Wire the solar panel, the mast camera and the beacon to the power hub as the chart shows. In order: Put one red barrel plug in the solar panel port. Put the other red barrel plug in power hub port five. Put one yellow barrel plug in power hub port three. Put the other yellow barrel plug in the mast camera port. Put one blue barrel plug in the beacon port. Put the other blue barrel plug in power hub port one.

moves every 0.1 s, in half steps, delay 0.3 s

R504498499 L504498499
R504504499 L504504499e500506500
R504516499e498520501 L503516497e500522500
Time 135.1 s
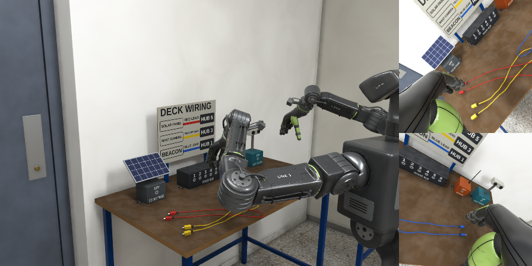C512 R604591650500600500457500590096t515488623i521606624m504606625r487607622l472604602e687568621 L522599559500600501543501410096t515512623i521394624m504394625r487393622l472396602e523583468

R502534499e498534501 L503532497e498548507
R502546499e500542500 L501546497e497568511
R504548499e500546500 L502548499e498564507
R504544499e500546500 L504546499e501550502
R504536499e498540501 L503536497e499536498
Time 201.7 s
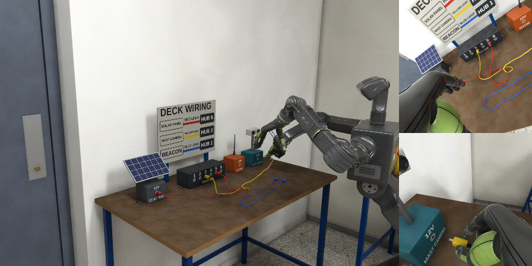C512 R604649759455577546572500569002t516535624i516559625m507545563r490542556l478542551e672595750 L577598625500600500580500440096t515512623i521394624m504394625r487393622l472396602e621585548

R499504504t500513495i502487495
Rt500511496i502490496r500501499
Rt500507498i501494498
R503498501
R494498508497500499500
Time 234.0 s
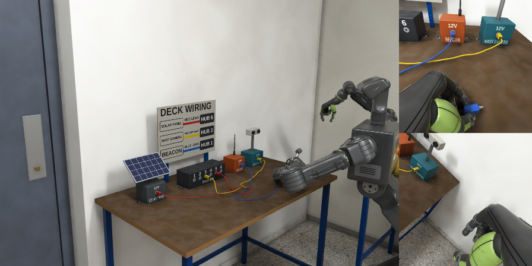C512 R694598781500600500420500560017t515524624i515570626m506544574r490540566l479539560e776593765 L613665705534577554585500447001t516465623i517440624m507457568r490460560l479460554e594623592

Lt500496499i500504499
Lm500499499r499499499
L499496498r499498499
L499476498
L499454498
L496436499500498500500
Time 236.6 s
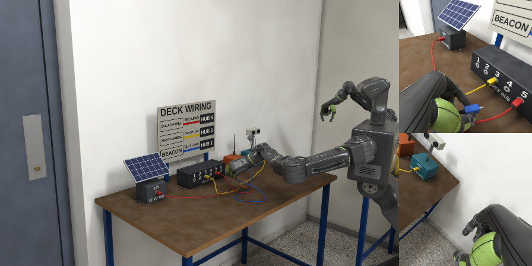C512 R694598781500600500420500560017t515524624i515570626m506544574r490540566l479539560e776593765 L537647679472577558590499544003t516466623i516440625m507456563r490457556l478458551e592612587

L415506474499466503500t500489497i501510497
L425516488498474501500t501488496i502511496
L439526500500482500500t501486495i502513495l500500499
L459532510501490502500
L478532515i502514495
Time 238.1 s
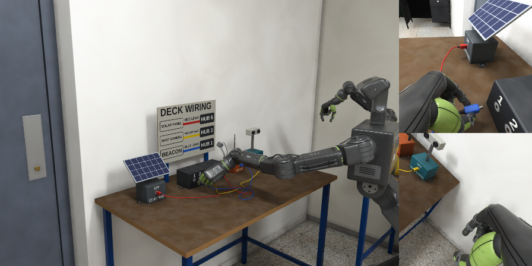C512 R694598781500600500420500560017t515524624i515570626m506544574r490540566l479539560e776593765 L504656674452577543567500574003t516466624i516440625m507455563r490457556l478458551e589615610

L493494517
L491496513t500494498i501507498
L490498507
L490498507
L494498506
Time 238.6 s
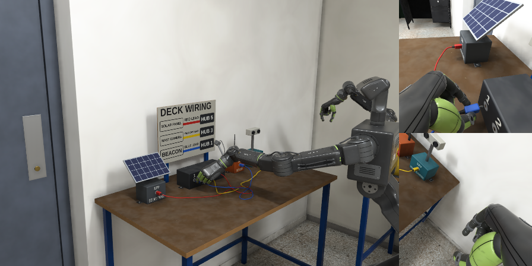C512 R694598781500600500420500560017t515524624i515570626m506544574r490540566l479539560e776593765 L501655679453578541567500575002t516465624i516440625m507456563r490457557l478458551e590615618

L497498505t502492498i501508498
Lt502490497i501510497
Lt503489497i502512496r500499499
Lt503487496i502513495m500499499l500500499
L501498502t505478492i504522491m500499500l501500500
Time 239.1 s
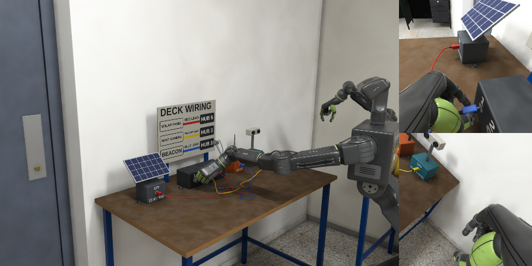C512 R694598781500600500420500560017t515524624i515570626m506544574r490540566l479539560e776593765 L499655680453578541566500575002t515465624i516440625m507456563r490457557l478458551e590615622

L499498504t506469485i506530484
L498498507t506469485i506531484l500500501
L497498509t506469485l499500500
L495498512i506532483
L494498514t507470485
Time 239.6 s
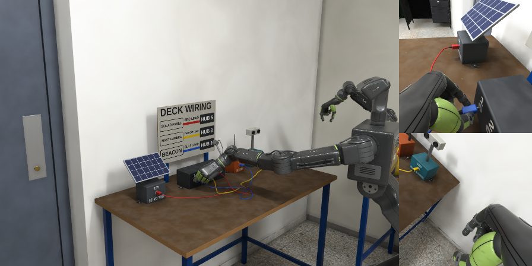C512 R694598781500600500420500560017t515524624i515570626m506544574r490540566l479539560e776593765 L499655680453578541566501575000t514463623i516441625m507455563r490457556l479458551e590615622

L493500519
L494500521
L494500523
Lt511471486i506531484m500500499l501500500
Lt507470486
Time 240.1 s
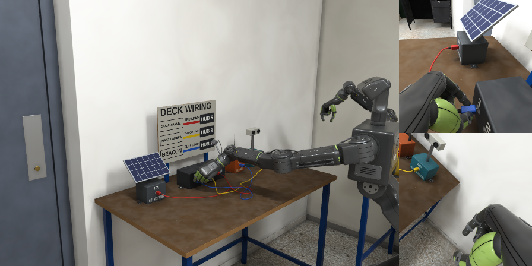C512 R694598780500600500420500559017t515524624i515570626m507544574r490540566l479539560e776593765 L498655681453578540566501576000t512462623i516441625m507455563r490457556l477459551e591614626

hold
hold
L496506520
L496510520
hold
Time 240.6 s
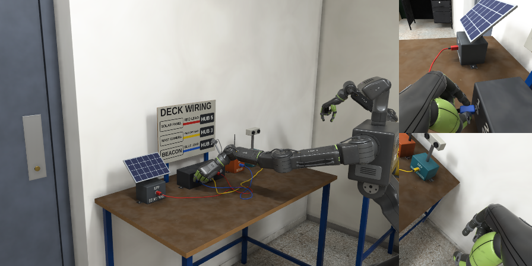C512 R695597780500600500420500559017t515524624i515570626m506544574r490540566l479539560e776593765 L498655682452578540565501576000t510461622i516440625m507455562r490457556l478458551e591614627

hold
hold
L496506522
L497502524
L499500525
L499498525
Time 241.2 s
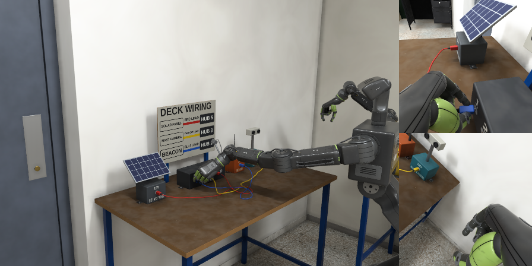C512 R695597780500600500420500560017t515524624i515570626m506544574r490540566l479539560e776593765 L498655682452578540565501576000t509461622i516440625m507455562r490457556l478458551e591614628

L501498525
hold
hold
hold
L501498516t509477490i505529487
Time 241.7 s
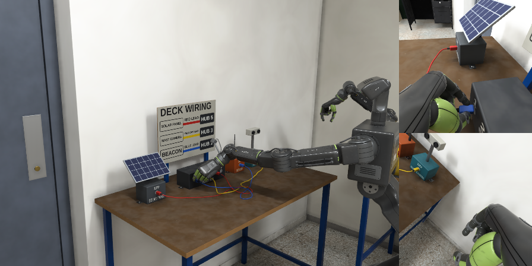C512 R694597780500600500420500560017t515524624i515570626m507544574r490540566l479539560e776593765 L498654683452578540565501576000t508460622i515439625m507455562r490457556l478458551e591614629

L499500511t509480492i505526489
L500500506t508482493i504523490
L499500504t508484494i504522492
L499500504t507484494i503520492
Lt507485495i502519493
Lt506486495i501518493
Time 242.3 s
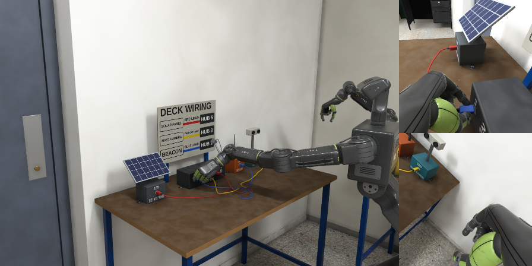C512 R694598780500600500420500560017t515524624i515570626m506544574r490540566l479539560e776593765 L498654682452578541566501575000t509461622i516439625m507455562r490457556l478458551e591614628

Li503517494
Lt505489497i502513496
Lt502496499i501505499
Lt500501500i500499500
Lt500503500i500497500
Lt501505500i500496500
Lt503519501i500484500m500501505r500502503l501502502
Lt504529501i500472499m500501504r500501503l501502505
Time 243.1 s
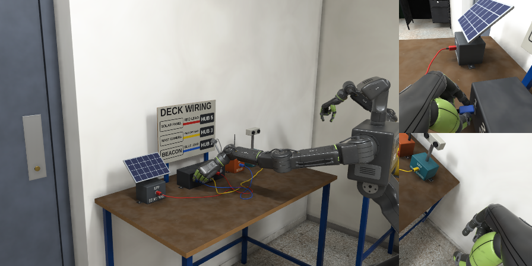C512 R694598781500600500420500560017t515524624i515570626m506544574r490540566l479539560e776593765 L498654683453578541566501575002t509463623i515438626m507455562r490457556l478458551e591614627

Lt504529501i500475499m499501508r500502506l500500504
Lt503519500m499501507r500501503l500501503
Lt503512500i500496500r500500502l500500502
Lt503507500m500500503r500500502
Ll500500502
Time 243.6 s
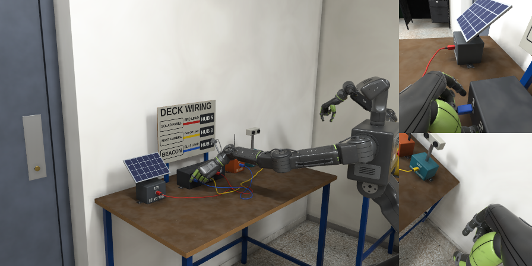C512 R694598781500600500420500560017t515524624i515570626m506544574r490540566l479539560e776593765 L497654683453578541566501575041t513489624i515411625m507456568r490458560l479460555e591614627

Lt504503499m500500501r500500502
Lm500500501r500500502l500500502
Lt505502500l501500501
Ll501500501
L501494497t506501500r500501501
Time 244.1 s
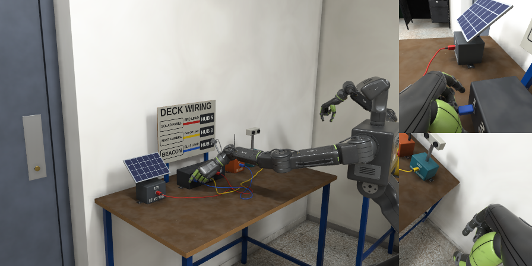C512 R694598781500600500420500560017t515524624i515570626m506544574r490540566l479539560e776593765 L498655683453578542567500574054t513501624i515407625m506457574r490459564l478461558e591614627

L506480494t506500500
L510460486e490480474
L518444478500498500500t503499500e490476459
L524438470t498498500e490474449
L531440463t497498500
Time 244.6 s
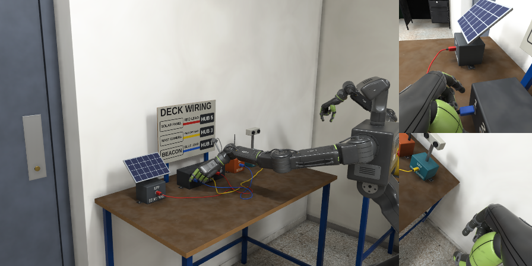C512 R694598781500600500420500560017t515524624i515570626m507544574r490540566l479539560e776593765 L498652682453578542567501574055t517502624i515407625m506457574r490460566l479461559e590614625

L535440458t497499500
L539438457
L540440459
L540440459
L538442459
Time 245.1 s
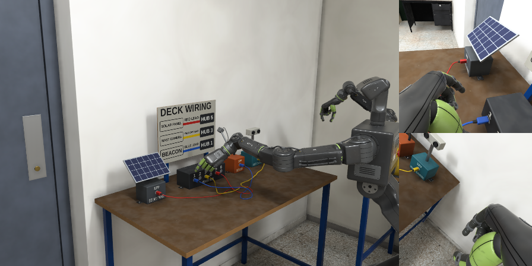C512 R694598781500600500420500560017t515524624i515570626m506544574r490540566l479539560e776593765 L506636674452578541566501575053t516500624i515407625m506457574r490460566l479461559e588607611

L532450463
L525462471
L512478486
L505492494
hold
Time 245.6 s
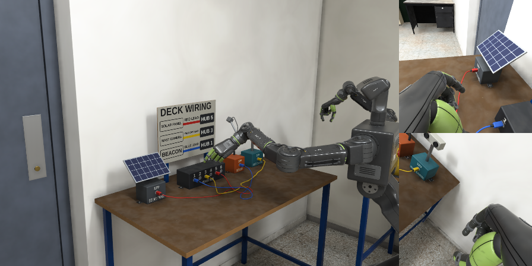C512 R694598781500600500420500560017t515524624i515570626m506544574r490540566l479539560e776593765 L516622664452578541566501575053t516500624i515407625m506457574r490460566l479461559e589603597

hold
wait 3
L504496499
hold
L501496497
hold
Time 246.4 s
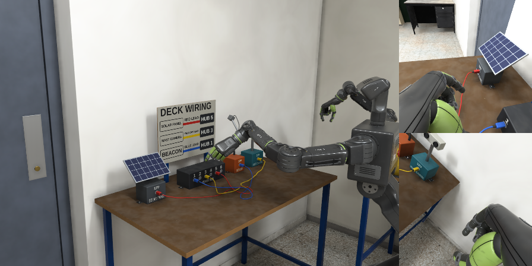C512 R694598781500600500420500560017t515524624i515570626m506544574r490540566l479539560e776593765 L517620663453578541566501575053t516500624i515407625m506457574r490460566l479461559e589602595

hold
hold
hold
hold
hold
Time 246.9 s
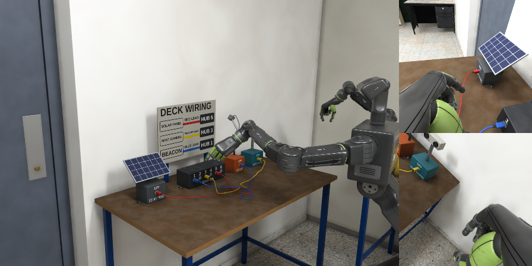C512 R694598781500600500420500560017t515524624i515570626m507544574r490540566l479539560e776593765 L517620663453578541566501575053t516500624i515407625m506457574r490460566l479461559e589602595

hold
hold
hold
hold
hold
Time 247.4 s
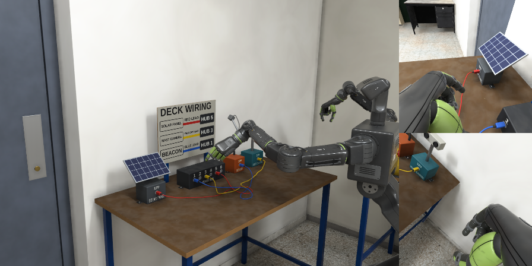C512 R694598781500600500420500560017t515524624i515570626m506544574r490540566l479539560e776593765 L517620663453578541566501575053t516500624i515407625m506457574r490460566l479461559e589602595

done
